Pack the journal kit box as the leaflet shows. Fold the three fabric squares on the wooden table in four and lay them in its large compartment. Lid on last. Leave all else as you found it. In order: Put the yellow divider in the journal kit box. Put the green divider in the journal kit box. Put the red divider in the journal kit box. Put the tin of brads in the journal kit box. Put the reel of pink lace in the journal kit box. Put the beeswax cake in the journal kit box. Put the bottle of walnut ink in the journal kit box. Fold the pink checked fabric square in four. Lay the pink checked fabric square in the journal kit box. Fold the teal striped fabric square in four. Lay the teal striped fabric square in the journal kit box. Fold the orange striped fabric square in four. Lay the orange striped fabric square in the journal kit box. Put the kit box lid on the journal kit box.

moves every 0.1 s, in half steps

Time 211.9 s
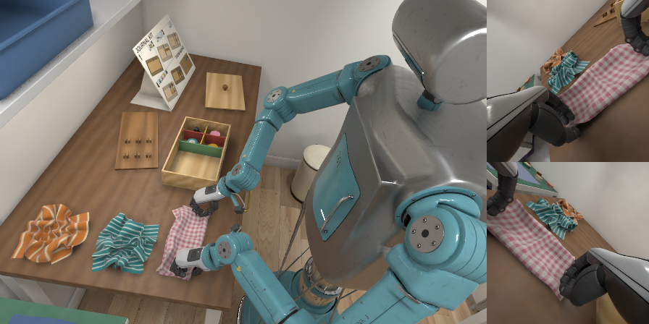C544 R494710400499600500400499510000t516544620i521555622m504558623e547637462 L489710350500600500600500490014t515467624i521439625m504437624e558655289

Rt500502500i500498500 Lt500499500i500500501m500501501
R501508501t501507498i499495499m500498500 Lt500501501i500501501m500503501
Rt501510497i499493498m500497500 Lt499503501i500499501m500499501
Rt501509497 Lt501489497i500506498m500503499
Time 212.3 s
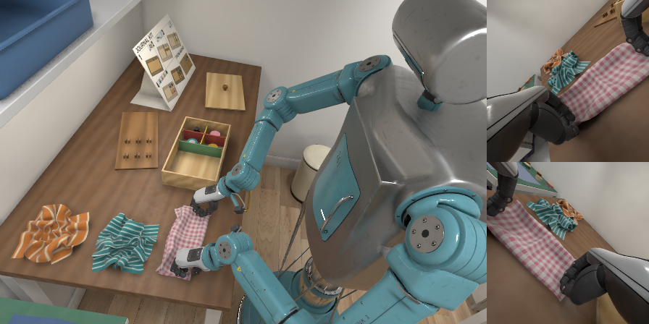C544 R494710400499600500400499510000t515546620i521554623m504556623e547637462 L489710350499600500600501490010t515465624i521441625m504439625e558655289

R501508501t501506498i500494499 Lt502480493i500511496m500506498
Rt503512495i500490497m500496499 Lt502478491i499514494m500507497
Rt503514494i500489496m500496499 Lt502480491i499513495m500505498
Rm500496499 L501508499m500504498
R503508500t503514494i499488495m500496499
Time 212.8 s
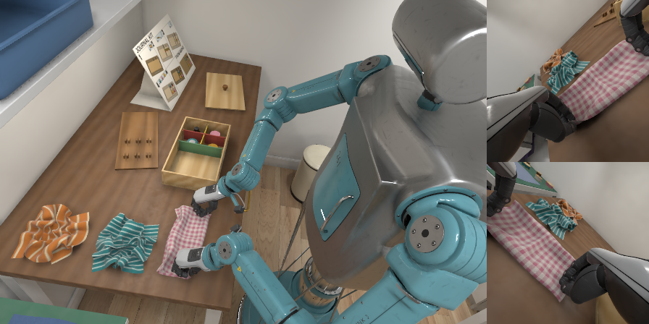C544 R494710401499600500400499510000t515547621i522553623m504553623e547637462 L489710350500600500600500490000t515457622i520444624m504443623e559655289

Rt503515493 Li500513495
Ri498488495 Lt503481492
Rm501496498 Lm500505499
R500500500500500500500t500494504i499502502m500500502 L500500500500500500500
Rt501495504i499500502m500499503 Lt502481491i499514494
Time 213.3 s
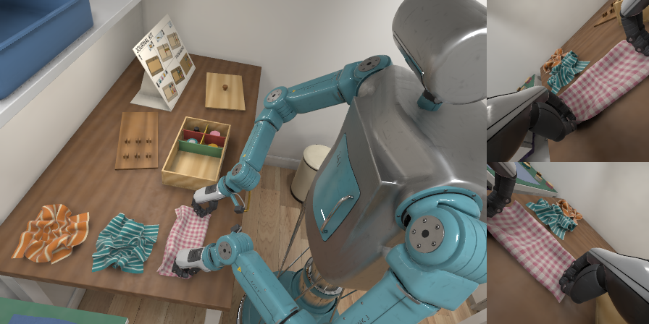C544 R494710400499600500400499510000t515546622i522553624m504552623e547637462 L490710350500600500600500490000t516456622i521444624m504445623e559655289

Rt501497503i499499501m500498502 L497502500t502481491m500504498
R499504501t501502501i500496500m500496500 Li498515494
Rt500504500i500495499m500495500
Ri500494499m500496500
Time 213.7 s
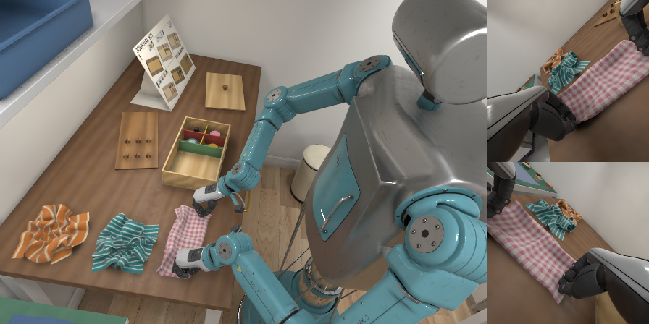C544 R494709400499600500400499510000t515543625i522552626m504549626e547637462 L489710350500600500600500490000t515455622i521444624m504446623e559655289

Rt501505498i499495498m500498499
Rt502516494i498488495m501495497
Rt503526489i498482492m501492495
Rt504528488i498482492m501491495
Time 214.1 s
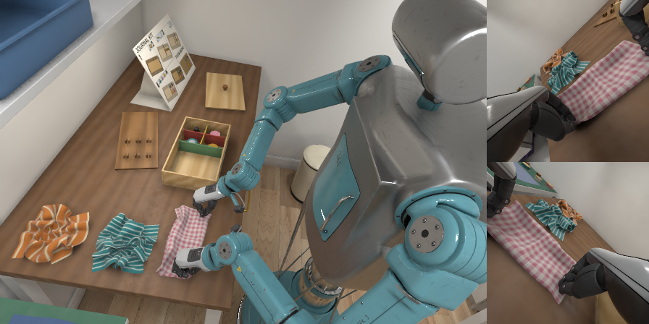C544 R494709400499600500400499510000t514543625i520549625m504547625e547637462 L489710350500600500600500490000t515455622i520444624m504446623e559655289

hold
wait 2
R500504500t504526488
R500500500
R500496500
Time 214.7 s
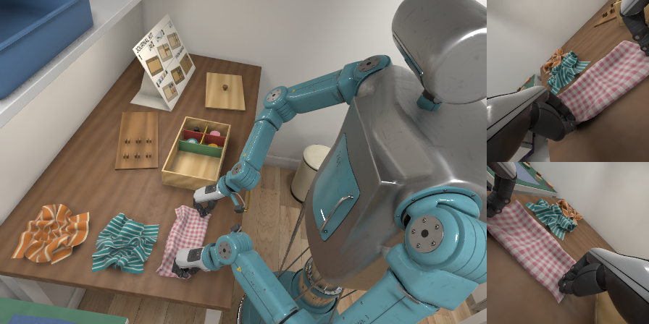C544 R494709401499600500400499510000t514545625i521550626m505547625e547637462 L489710350500600500600500490000t515456622i520444624m504446623e559655289

R500492500i498482491m500492495
R500486500500500497500t503516493i499493497m499498497
R499484499t501496499i500505500m499511501
R497484497t500481500i500513500m499516501
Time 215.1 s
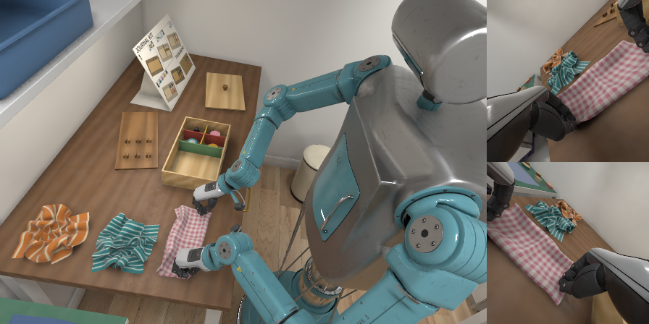C544 R494707400500600500400500510000t515544624i521554626m504553625e546636463 L489710350500600500600500490000t515456622i520444624m504446623e559655289

R497488497t500480501i500512499m500513501
R499492499i500512500m500511500
R497496500
R497498500i500503500
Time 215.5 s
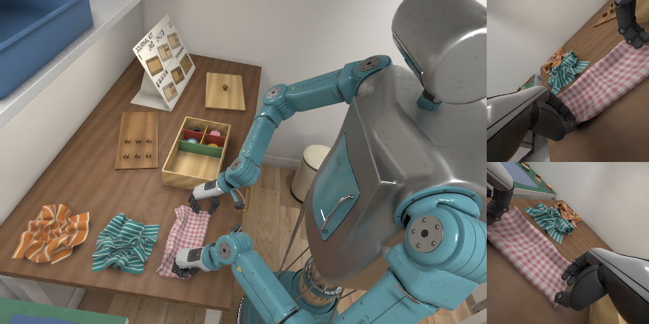C544 R494705400500600500400500510026t515526625i521567626m504567625e546635463 L489710350500600500600500490000t515456622i520444624m504446623e559655289

Rm500502500
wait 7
Rm500499500
R500502500
R500506500500500503500
R501510499
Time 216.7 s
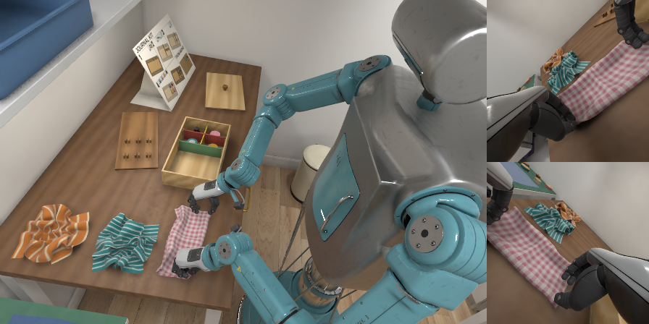C544 R493705400500600500400500510027t515526625i521568625m504567625e546636463 L489710350500600500600500490000t515456622i520444624m504446623e559655289

R501512499502498504500
R501512499502498504500
R501512499499500504500
R500510497499500504500
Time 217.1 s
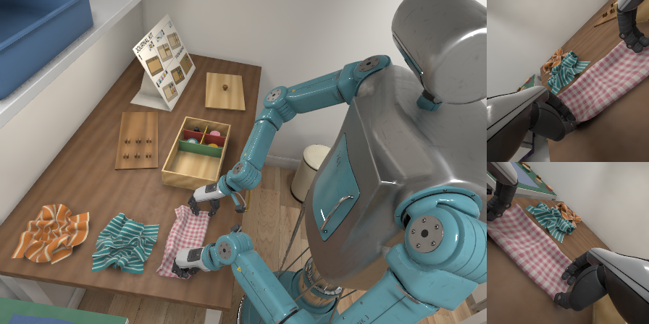C544 R494708400497600500400497509027t515526625i521568625m504567625e547637462 L489710350500600500600500490000t515456622i520444624m504446623e559655289

R500510497500500503500
R501508499500500503500
hold
hold
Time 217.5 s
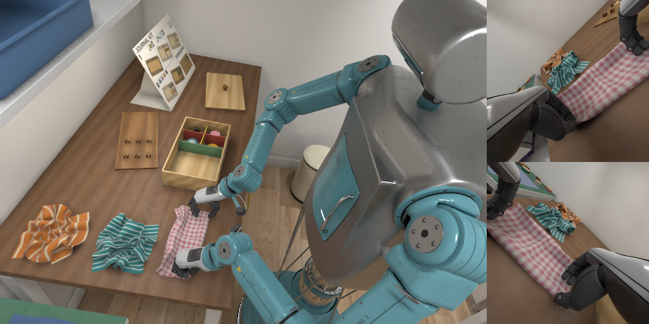C544 R494709399495600500401495509026t515526625i521568625m504567625e548638462 L489710350500600500600500490000t515455622i520444624m504446623e559655289

Rt500501500
hold
Rt501500499
R499502501
R499506501
R499506499
R500508500
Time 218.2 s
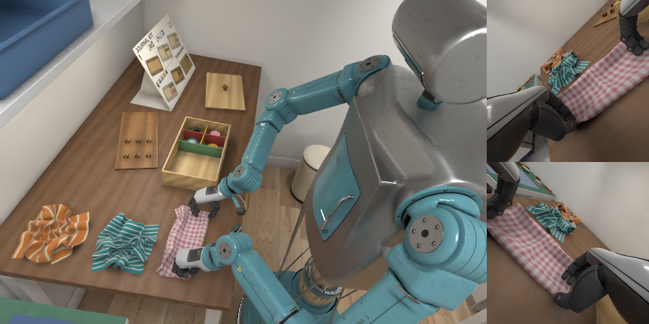C544 R494709400495600500401495509026t515526624i521568625m504567625e548638461 L489710350500600500600500490000t515455622i520444624m504446623e559655289

Rt500500501
Rt501501500i500498499m500499499
Rt501508499i499493499m500496499
Rt502517496i499488497m500493498
Rt503523492i499485495m500492497
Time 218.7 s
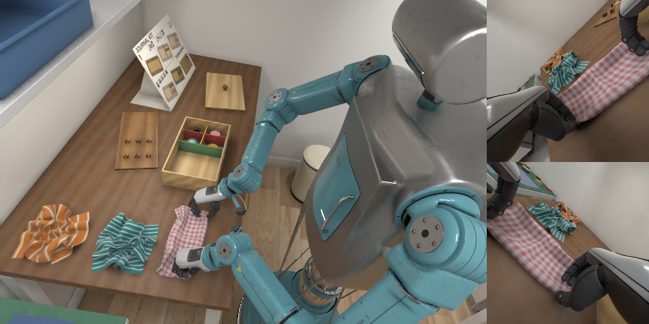C544 R494710400495600500401495509015t516533623i521561624m504564624e548638461 L489710350500600500600500490000t515455622i520444624m504446623e559655289

Rt502518494i500488496m500493498
R499504499t500506498i500496499
R500506500t500500501i500499501m500499501
Rt499498501i500500501
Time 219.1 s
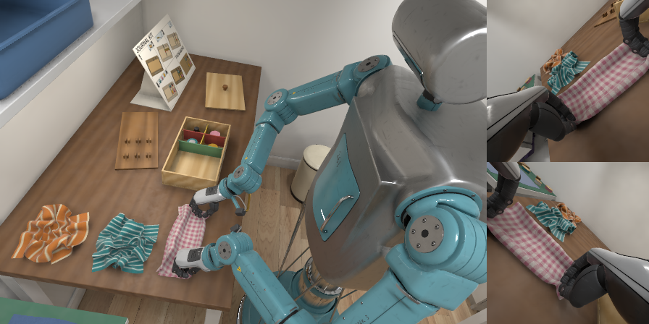C544 R493710400494600500401494509001t517541621i521555623m504558623e548639461 L489710350500600500600500490000t515455622i520444624m504446623e559655289

R500508500t499496502i500501501
Rt499495502i500502501m500500501
Rt499495502i500503501
Rt499494502m500501501
Rt499493502i500504501m500503501
R504508501t499495502
Rt500501501i500499500m500500501
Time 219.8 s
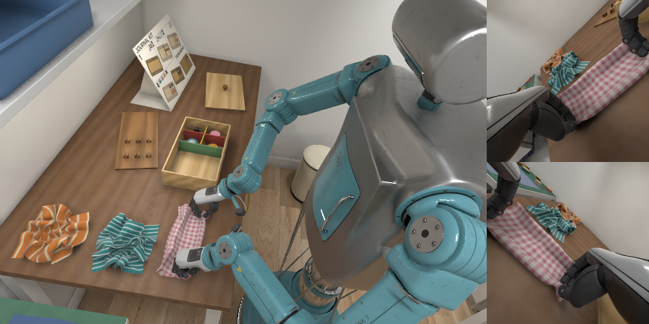C544 R493710399494600500401494509004t516539622i520558624m504559624e548639461 L489710350500600500600500490000t515455622i520444624m504446623e559655289

Rt501508498i500494498m500497499
Rt501512496i500490497m500495499
Rt502516494i500489496m500494498
Rt502516493i499488495m501494498
Rt502517493m501493498
Rt502517492i499487495
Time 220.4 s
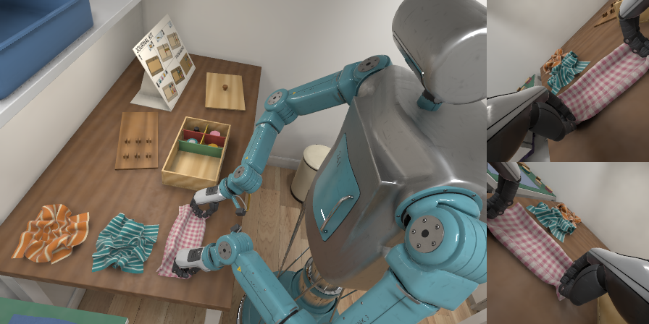C544 R493710399494600500401494509000t516542622i520556624m505557624e548639461 L489710350500600500600500490000t515455622i520444624m504446623e559655289

hold
Rt502518492m500493498
hold
R501508501i500486494
Rt502519492
R501506501i499486494 L500500500
R501504501m500493497 L499496499
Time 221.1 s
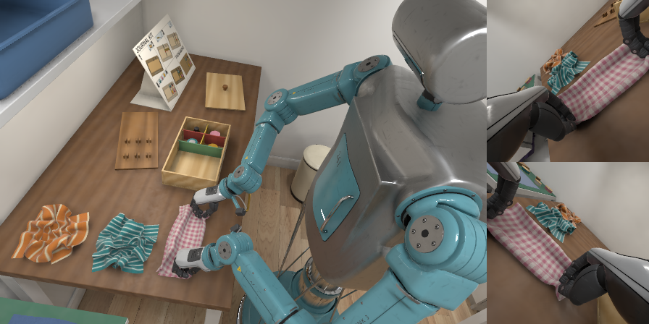C544 R493710399494600500401494509000t517541622i522555624m504556624e548639461 L489710350500600500600500490000t515455622i520444624m504446623e559655289

R499496501500500497500 L497490500
R497486503501500496500 L496480502
R496472502501500496500t502520491i499485494 L494470500
R493462502500500494500 L492464500
